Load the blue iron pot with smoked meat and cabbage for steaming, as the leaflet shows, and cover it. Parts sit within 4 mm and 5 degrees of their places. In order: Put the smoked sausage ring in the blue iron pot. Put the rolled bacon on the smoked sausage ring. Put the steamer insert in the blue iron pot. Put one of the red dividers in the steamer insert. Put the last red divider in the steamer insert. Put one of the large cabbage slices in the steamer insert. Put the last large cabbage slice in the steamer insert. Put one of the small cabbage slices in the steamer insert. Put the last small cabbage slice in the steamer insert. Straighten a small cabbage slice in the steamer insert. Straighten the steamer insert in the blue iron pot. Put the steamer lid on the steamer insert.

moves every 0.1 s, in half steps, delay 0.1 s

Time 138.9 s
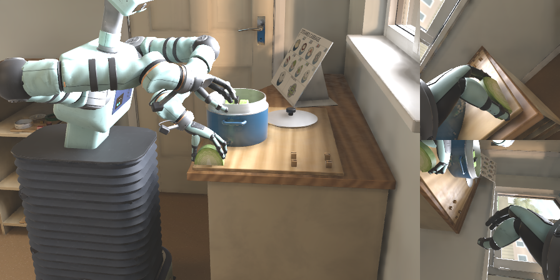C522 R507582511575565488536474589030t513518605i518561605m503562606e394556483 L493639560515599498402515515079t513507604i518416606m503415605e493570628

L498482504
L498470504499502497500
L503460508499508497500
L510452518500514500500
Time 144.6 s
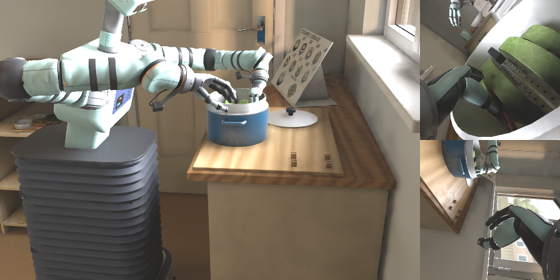C522 R507582511575565488536474589030t513518605i518561605m503562606e394556483 L533625615498599484515516598079t513507604i518415606m503415606e496595702

hold
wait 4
Lt498506498i500493498m500492499
Lt498510496i500491497m500491498
L497498501t498511495i501492497m500491498
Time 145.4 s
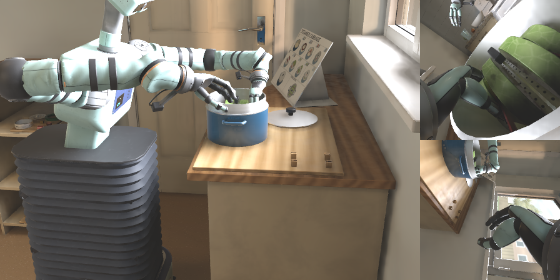C522 R507582511575565488536474589030t513518605i518561605m503562606e394556483 L533625615498599484515516598081t511511603i518411604m503410605e496595702

Lt499507497
Lt500499500i500501500m500498500
Lt500495502i500502501m500501501
Li500502501m499503502
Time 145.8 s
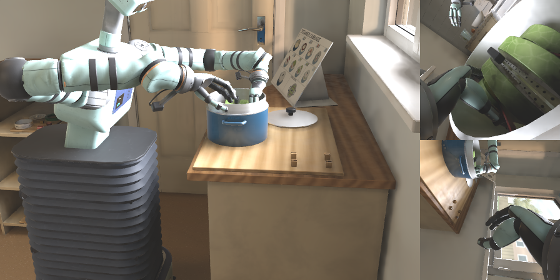C522 R507582511575565488536474589030t513518605i518561605m503562606e394556483 L533625615498599484515516598081t511515601i518408603m504406605e496595702

Lt500497501i500502501m499504502
Lt500498501i500501501m500501501
Lm500499499
Lt500503499i500499500
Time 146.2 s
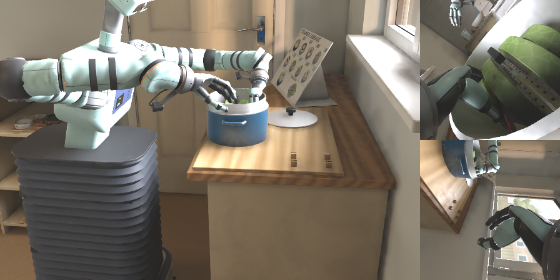C522 R507582511575565488536474589030t513518605i518561605m503562606e394556483 L533625615498599484515516598081t511512602i518410604m503409607e496595702

Lt500506498
hold
L498490504t499504498
L498482505
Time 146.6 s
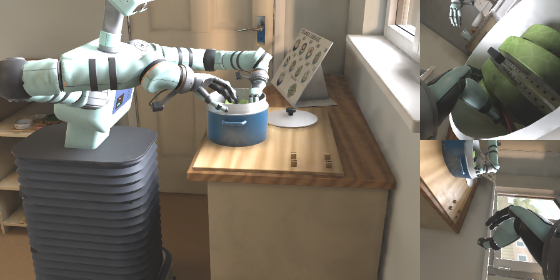C522 R507582511575565488536474589030t513518605i518561605m503562606e394556483 L533624615498599484515516598081t510518600i518409604m503408605e496595702

L497468507t500501499
L496452509t500502499
L497432507t500501500i500499500m501500500
L498418505
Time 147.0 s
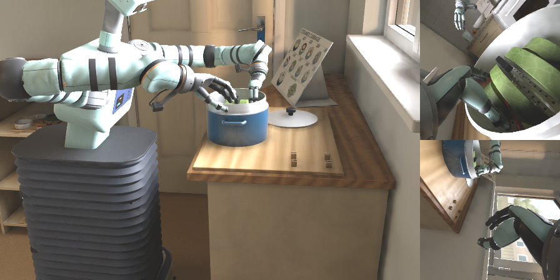C522 R507582511575565488536474589030t513518605i518561605m503562606e394556483 L532617617498599484515516598081t510519599i518409603m503408605e496591703

L498424504t501500500e508454493
L499440502t500502499
L499466502t500503499
Lt499502499
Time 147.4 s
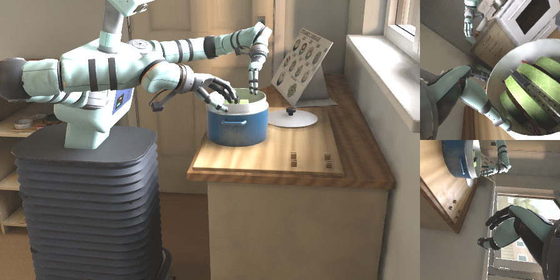C522 R507582511575565488536474589030t513518605i518561605m503562606e394557483 L532602617498599484515516598081t511519600i518409604m504408605e497582703

hold
hold
Lt501497501i500499500
Lt502493503i500501500m500501500
Lt502499500i500494497m500496497
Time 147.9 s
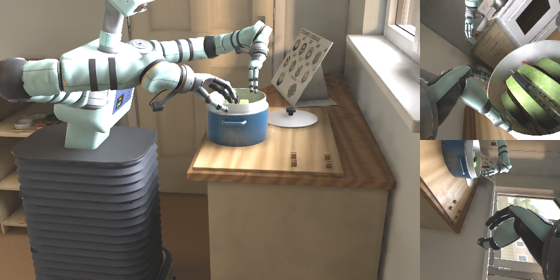C522 R507582511575565488536474589030t513518605i518561605m503562606e394557483 L532602617498599484515516598081t511518600i518409604m504408605e497582703

Lt502506496i500490493m500490493
Lt502512492i500486491m500488491
Lt498513489i500488491m500489491
Lt500509492i500491493
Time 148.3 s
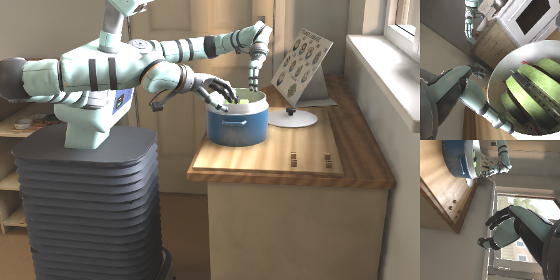C522 R507582511575565488536474589030t513518605i518561605m503562606e394557483 L532602617498599484515516598081t513525596i518398596m504398598e497582703

Li500494495m500493495
hold
L488496501t500494505i500507506m500506505
L474496504t500489509i500512509m500512509
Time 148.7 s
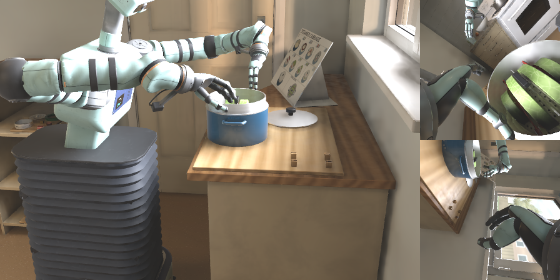C522 R507582511575565488536474589030t513518605i518561605m503562606e394557483 L532602617498599484515516598081t513531590i518391591m504391592e497582703

L451496506500502500500t500489508i500513509m500512509
L422498508499504502500t500492505i500512507m500512507
L405498510i500506503m500506503
L401496510501504503500t500496502i500505503m500505502
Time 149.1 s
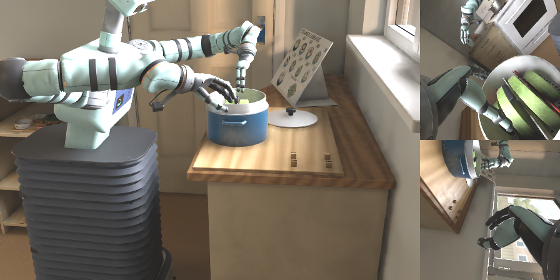C522 R507582511576565488536474589030t513518605i518561605m503562606e394557483 L517602618498599484516516597081t513519599i518407602m504407603e492581711

L413496508t500495502
L438498507t500496502i500501500m500501500
L465498504499502502500t500500499i500504501m500503501
L486498502t500503499i500501500m500500501
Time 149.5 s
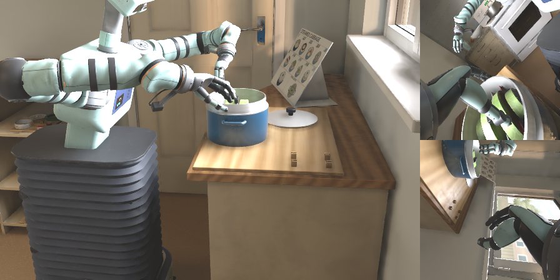C522 R506582511576564488536474589030t513518605i518561605m503562606e394557483 L503602619498599484517516597081t513514601i518410603m504409604e489580715

Lt500498501i500498499m500498500
Lt500493503i500502501m500500499
Lt500498501i500499500m499500500
L497502501t500498501i499500500m500502501
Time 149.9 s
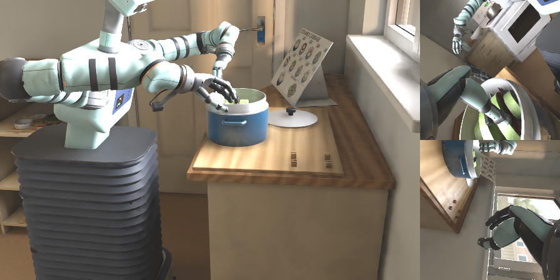C522 R507582511575565488536474589030t513518605i518561605m503562606e394557483 L503602620497599484518516597081t513511602i518410604m504409604e488580716

L497512501500502500500t500493502i500504501m500504501
L499528502t500499500i500501500m500501500
L499544502501502498500t500502500i500498500m500498500
L498554504
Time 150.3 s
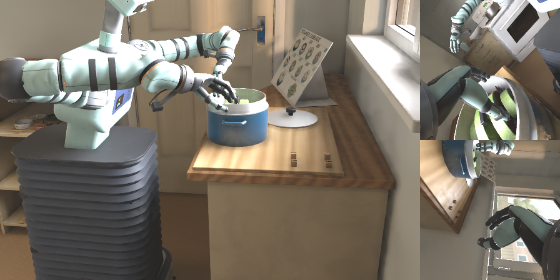C522 R507582511575565488536474589030t513518605i518561605m503562606e394557483 L503607619497599484519516597081t513508603i518412604m503411605e488582716

L497554503
L497548501
L497536501
L499526502
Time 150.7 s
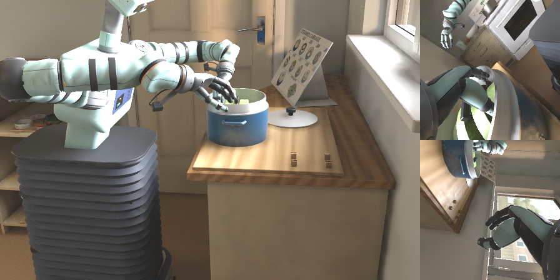C522 R507582511575565488536474589030t513518605i518561605m503562606e394557483 L503619620497599484519516597081t513512603i518409604m503409605e487590717

L499524502
L497520501
L497514501
L499508502e501502498
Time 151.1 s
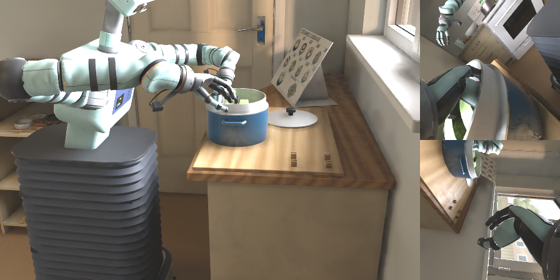C522 R507582511575565488536474589030t513518605i518561605m503562606e394557483 L503624620497599484519516597081t513512603i518409604m503409605e487592717

Le501498498
L497498501
hold
hold
Lt500495502i500506502m500506501
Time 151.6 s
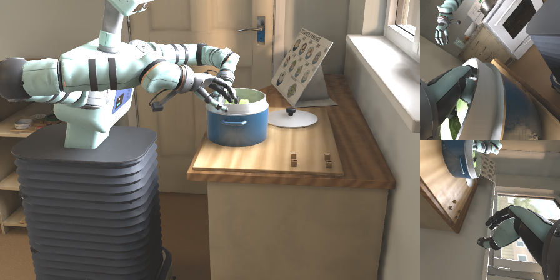C522 R507582511576565488536474589030t513518605i518561605m503562606e394556483 L503625620497599484519516597081t513512603i518409604m503409605e487592717

hold
Lt500495501m500505500
Li501500500m500500499
Lt500490502i500504501m500502500
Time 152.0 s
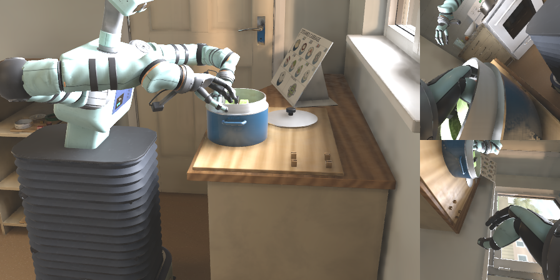C522 R507582511575565488536474589030t513518605i518561605m503562606e394556483 L503625620497599484519516597081t513510603i518413605m503413605e487592717

Lt500483503i500508502m500504501
Lt500482503i499510502m500506501
Lt500480503i499513503m500510501
hold
Lm500509500
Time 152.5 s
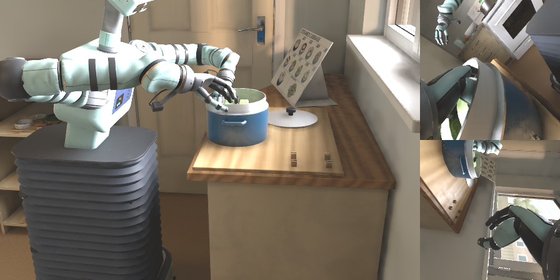C522 R507582511576565488536474589030t513518605i518561605m503562606e394556483 L503625620497599485519516597080t512506604i517414605m503414605e487592717

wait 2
L499496502
hold
L498494505500496500500
L495494506500494500500
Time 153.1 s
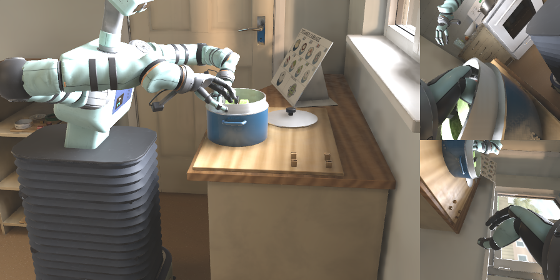C522 R507582511575565488536474589030t513518605i518561605m503562606e394556483 L503625620497599485519516597079t513507604i517415606m503415605e487592717

L495496506500496500500
L498500505500496500500
hold
L497500501
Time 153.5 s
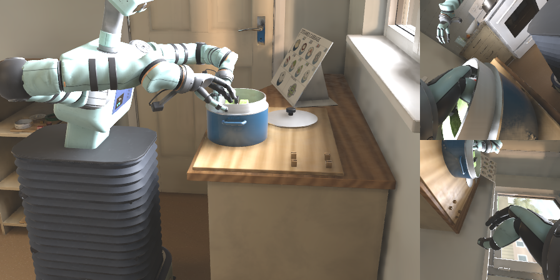C522 R507582511576564488536474589030t513518605i518561605m503562606e394556483 L502625621497599485515516598079t512507604i517415606m503415605e485591718

hold
hold
Lt498506498i500494498m500494500
Lt497509497i500491497m500491499
Lt497510496i501492497m500491498
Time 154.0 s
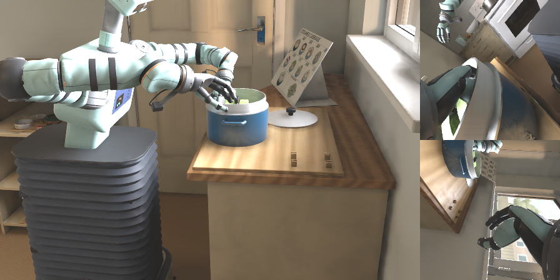C522 R507582511575565488536474589030t513518605i518561605m503562606e394556483 L502625621497599485515516598081t512508604i517414605m503414605e485591718

Li501495498m500494499
Lt500499500i501500500m500499500
Lt501496502m500502501
Li500502501
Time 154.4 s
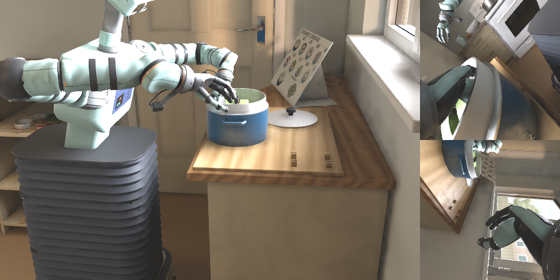C522 R507582511575565488536474589030t513518605i518561605m503562606e394556483 L502625621497599485515516598081t509516601i518407602m503405604e485591718

hold
hold
L499490502t500499500
L499482502
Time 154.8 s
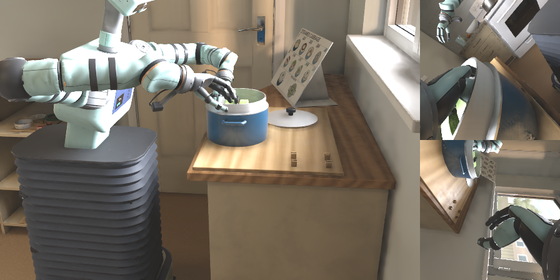C522 R507582511575565488536474589030t513518605i518561605m503562606e394556483 L502625621497599485515516598081t510512602i518408603m503407605e485591718

L497468501
L497452501t500499501
L497432501
L499416502t500500501
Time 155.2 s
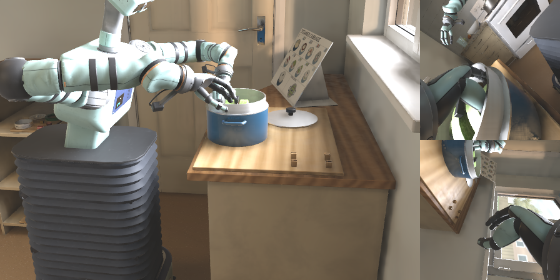C522 R507582511575565488536474589030t513518605i518561605m503562606e394556483 L502619621498599485515515598081t510512602i518408603m503407605e486588718

L497422501
L497440501
L499466502
hold
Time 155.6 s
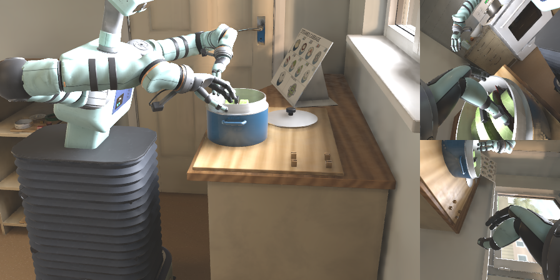C522 R506582511576564488536474589030t513518605i518561605m503562606e394556483 L502602621498599485515515598081t510511602i518408603m503407605e487579717

Lt500501500
L497498501
hold
hold
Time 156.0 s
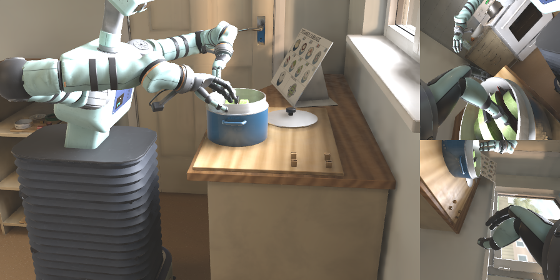C522 R507582511575565488536474589030t513518605i518561605m503562606e394556483 L502602621497599485515515598081t510512603i518408603m503407605e487579717

Lt501500500i500501500m500501500
Lt502499501i500502501m500502501
Lm500503501
Lm500502500
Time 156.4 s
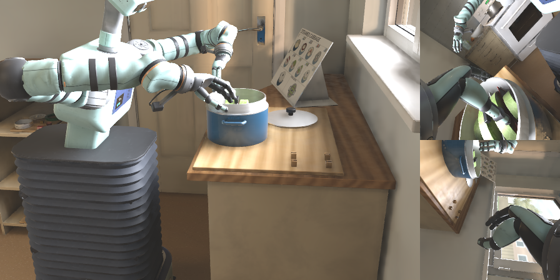C522 R507582511575565488536474589030t513518605i518561605m503562606e394556483 L502602621497599485515515598081t512512603i518410604m503409605e487579717

hold
Lt501500500
hold
Lt500493501i500503501m500503500
L500496500500494500500t500487501i500508501m500508500
L503496499500488500500t500484501i500511501m500512500
L506494501502480501500t500487500i500512500m500512500
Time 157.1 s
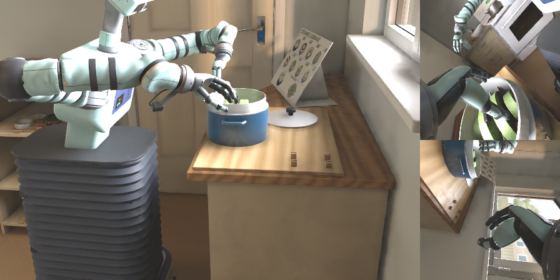C522 R507582511575565488536474589030t513518605i518561605m503562606e394556483 L502602621498599485514515598077t513504604i518415605m503414605e487579717

L509494500503472499500t500487500i500511500m500512500
L508492497503466499500t500486500i500512500m500512500
L509492500502464501500t500488500i500512500m500512500
L509492500502464501500t500495500i500512500m500512500
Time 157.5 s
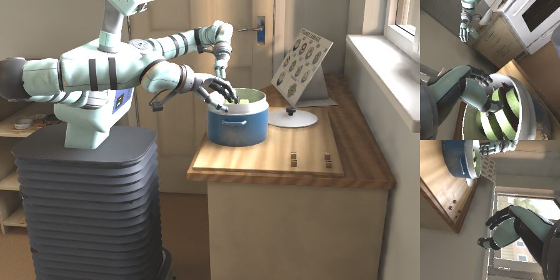C522 R507582511575565488536474589030t513518605i518561605m503562606e394556483 L504601620500599487494513599045t513487605i518430605m503430605e486575718

L510494498504466500500t500497500i500505500m500505500
L510492498504466500500t500498500i500505500m500505500
L510492498502464501500t500497499i500503499m500501499
L510492498502464501500t500499500i500502500m500502500
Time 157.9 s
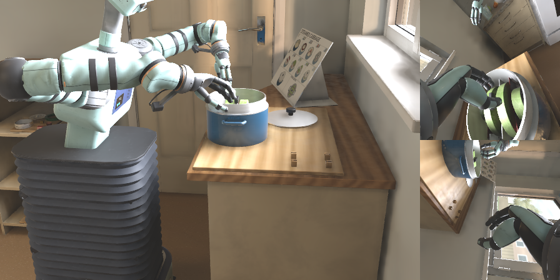C522 R507582511575565488536474589030t513518605i518561605m503562606e394556483 L507600620503599490468511594028t513480605i518440606m503440605e486571718

L510492498504464500500t500497500i500503500
L509494500504464500500t501492499i500506499m500503500
L508494497502466501500t500501500i500499500m500501500
L510492498501466503500t500503500i500497500
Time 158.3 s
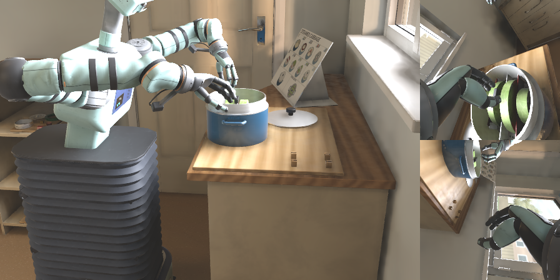C522 R507582511575565488536474589030t513518605i518561605m503562606e394556483 L510600619505600493443508582020t513476604i518445605m503442605e487567715

L512492499503464503500
L510492498503464503500i500499500
L510492498502466501500
L509494500502466501500
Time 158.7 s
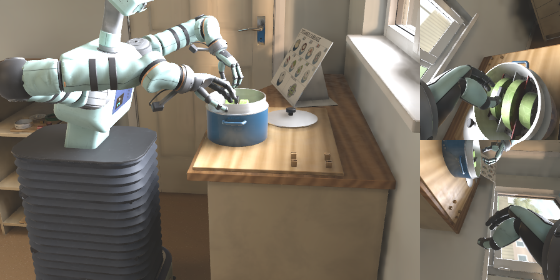C522 R507582511575565488536474589030t513518605i518561605m503562606e394556483 L513599618503600496423505564024t513479604i518442605m503442605e490562710

L509494500501464503500
L510492498503464503500
L510492498503464503500
L510494498502466501500
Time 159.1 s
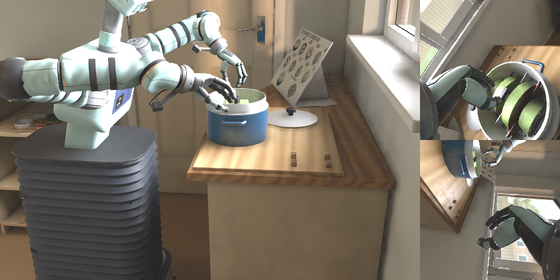C522 R507582511575565488536474589030t513518605i518561605m503562606e394556483 L515598618502600498409502541024t513479604i518442605m503442605e492557704

L509494500502468501500
L506494501501476503500
L504494502502486501500
L501496503500492500500
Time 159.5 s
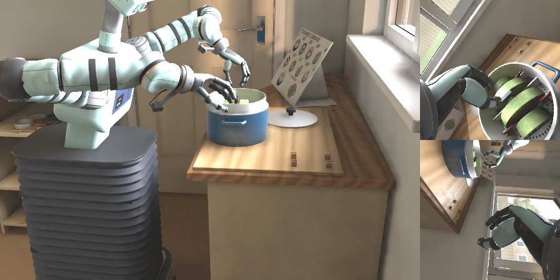C522 R507582511575565488536474589030t513518605i518561605m503562606e394556483 L517597617500600500402500519024t513479604i518442605m503442605e493552697

hold
hold
L497504501
L497514501
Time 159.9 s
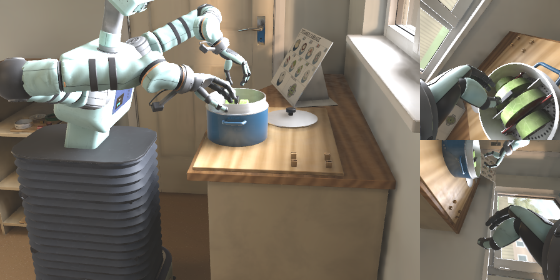C522 R507582511575565488536474589030t513518605i518561605m503562606e394556483 L518597617500600500401500515024t513479604i518442605m503442605e493551696

L497520501
L497522501
L497522503
L498518504
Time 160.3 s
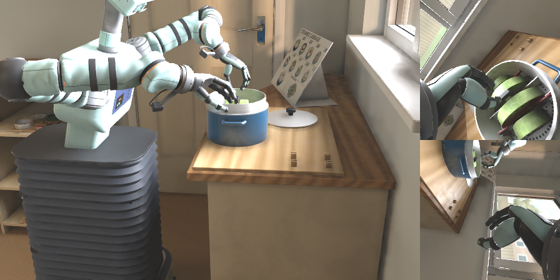C522 R507582511575565488536474589030t513518605i518561605m503562606e394556483 L518601617500600500401500515024t513479604i518442605m503442605e494554696

L499516502
L499516502
L497518503
L497516503
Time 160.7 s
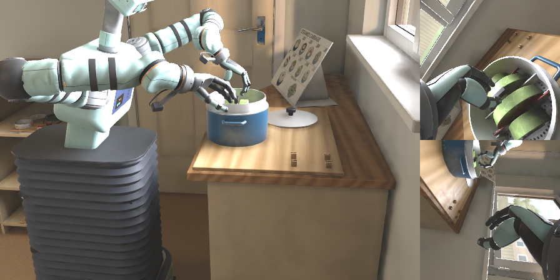C522 R507582511575565488536474589030t513518605i518561605m503562606e394556483 L518606617500600500401500515024t513479604i518442605m503442605e496557696

L499512502
L499508502
hold
hold
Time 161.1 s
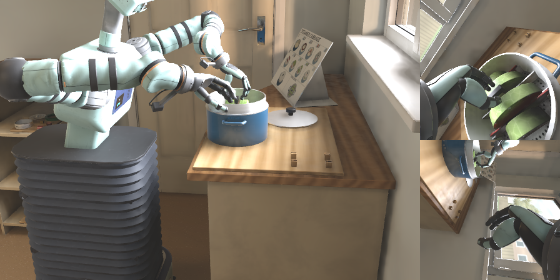C522 R507582511575565488536474589030t513518605i518561605m503562606e394556483 L518609617500600500401500515024t513479604i518442605m503442605e496558696

hold
Lt500496500i500504500m500505500
hold
Lt500496500i500504500m500505500
Lt500497500i500504500m500505500
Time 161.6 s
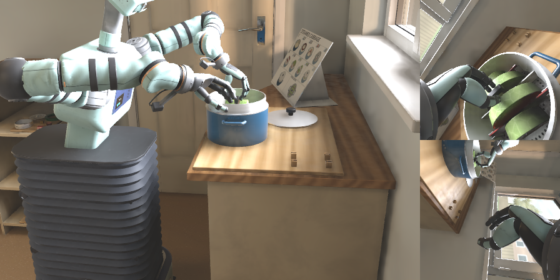C522 R507582511575565488536474589030t513518605i518561605m503562606e394556483 L518609617500600500401500515017t513476604i518446605m503447605e496558696

Lt500497500i500504500m500505500
Lt500497500i500504500m500501500
Lt500497500i500505500m500499499
Lt500497500i500499500
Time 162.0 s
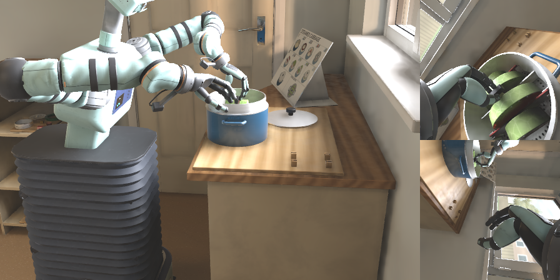C522 R507582511575565488536474589030t513518605i518561605m503562606e394556483 L518609617500600500401500515011t513472604i518449606m503448605e496558696

Lt500496501i500499500
Lt500499500i499504499m500501500
Lt500494497i499509497m500503499
Lt501488495i499513496m501505498
Lt501486494i499513495m501505498
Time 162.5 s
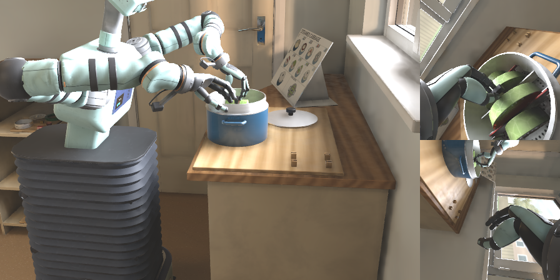C522 R507582511575565488536474589030t513518605i518561605m503562606e394556483 L518609617500600500401500515009t513470604i517450605m503449605e496558696

hold
hold
Li500512496
L499496502
L500496500
hold
hold
L500498500
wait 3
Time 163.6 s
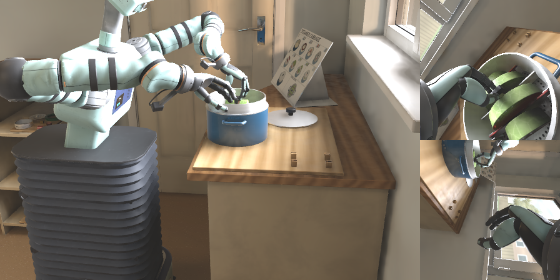C522 R507582511575565488536474589030t513518605i518561605m503562606e394556483 L518609617500600500401500515007t513471604i517452605m504451604e496558696

L500496500
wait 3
Lt502484494i500510496
Lt501492498i500505499m500501500
Lt500501500i499500500m500501500
Li499499500m500499500
Lt500501500i500498500m500498500
Lt500501500i500498500m500497500
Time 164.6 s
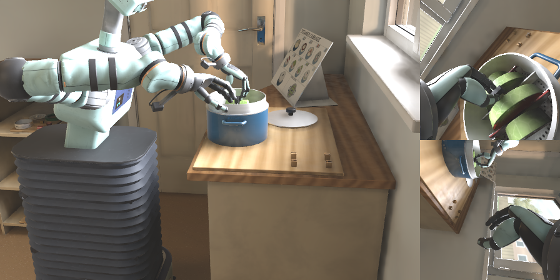C522 R507582511575565488536474589030t513518605i518561605m503562606e394556483 L518609617500600500401500515011t512473604i517451606m504450604e496558695

Lt500502500i500497500m500497500
Lt500503500
Li500497500
Li500497500m500498501
